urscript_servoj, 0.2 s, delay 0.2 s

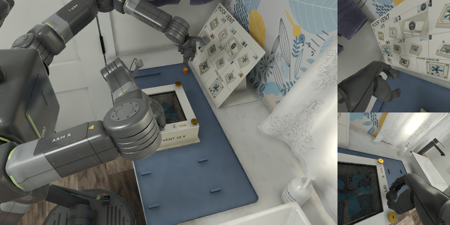R joints 107 -2 -103 105 77 -100 137, 377 55 134, 0 0 -100, 85 -53 0, 24, tips 15 27 124, 24 65 126, 6 66 125, -10 42 56, -22 41 51. L joints 114 46 -122 89 69 -83 103, 555 376 151, 0 0 -100, -50 -87 0, 33, tips 15 -23 124, 24 -71 126, 7 -71 125, -10 -40 66, -22 -39 60. Torso joints 347. Base. Camera 354 -525 822, 9 67 -74, 99 -12 2
servoj([1.8620, -0.0368, -1.7993, 1.8374, 1.3469, -1.7487, 2.3953]) # right
rq_move(191) # right
set_thumb([0.015, 0.027, 0.124]) # right
set_index([0.024, 0.065, 0.126]) # right
set_middle([0.006, 0.066, 0.125]) # right
set_ring([-0.010, 0.042, 0.056]) # right
set_little([-0.022, 0.041, 0.051]) # right
servoj([1.9842, 0.8099, -2.1219, 1.5455, 1.2098, -1.4408, 1.8005]) # left
rq_move(168) # left
set_thumb([0.015, -0.023, 0.124]) # left
set_index([0.024, -0.071, 0.126]) # left
set_middle([0.007, -0.071, 0.125]) # left
set_ring([-0.010, -0.040, 0.066]) # left
set_little([-0.022, -0.039, 0.060]) # left
set_torso([0.347])
set_base([0.000, 0.000, 0.0000])

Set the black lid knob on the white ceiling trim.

servoj([1.7813, -0.0300, -1.7845, 1.8401, 1.2737, -1.7826, 2.4027]) # right
rq_move(230) # right
set_thumb([0.017, 0.041, 0.120]) # right
set_index([0.023, 0.057, 0.124]) # right
set_middle([0.006, 0.061, 0.123]) # right
set_little([-0.021, 0.041, 0.051]) # right
servoj([1.9857, 0.8105, -2.1215, 1.5457, 1.2104, -1.4417, 1.7994]) # left
set_thumb([0.016, -0.023, 0.124]) # left
set_index([0.024, -0.071, 0.125]) # left
set_little([-0.021, -0.039, 0.059]) # left
set_base([0.000, 0.000, 0.0001])
